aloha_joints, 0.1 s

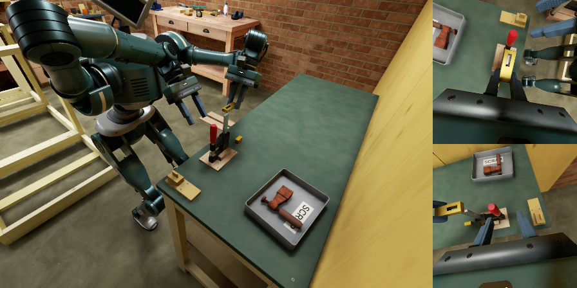R joints 135 23 -107 132 -94 81 114, 383 -72 202, 63 -9 -77, -14 -99 0, 50. L joints 83 30 -56 97 101 -98 151, 449 58 211, -4 -44 -90, -99 12 -1, 22. Torso joints 289. Base. Camera 704 -517 568, -36 66 -66, 86 51 4
[1.451, 0.532, -0.974, 1.686, 1.760, -1.709, 2.636, 0.20, 2.359, 0.406, -1.864, 2.295, -1.635, 1.406, 1.986, 0.45, 0.289, 0.000, 0.000, 0.000]

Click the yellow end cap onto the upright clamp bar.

[1.449, 0.520, -0.988, 1.691, 1.745, -1.706, 2.650, 0.00, 2.404, 0.476, -1.826, 2.331, -1.573, 1.435, 1.942, 0.45, 0.290, 0.000, 0.000, 0.000]
